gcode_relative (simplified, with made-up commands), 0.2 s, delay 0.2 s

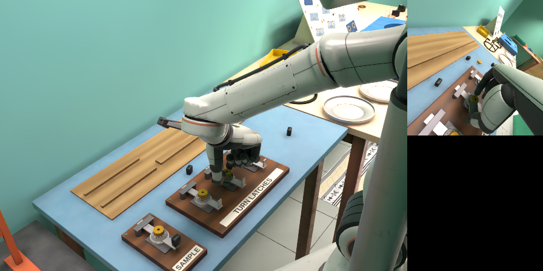R 433 104 42, 0 0 -100, 57 -82 0, 8, tips 25 45 154, 25 88 157, 9 61 105, -14 57 94, -30 55 84. Base. Camera -288 490 736, 75 -34 -57, -44 -90 -4

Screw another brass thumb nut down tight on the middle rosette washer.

G91 G1 X-8.9 Y1.1 Z-0.4 A0.0 B0.0 C0.0 S7.5
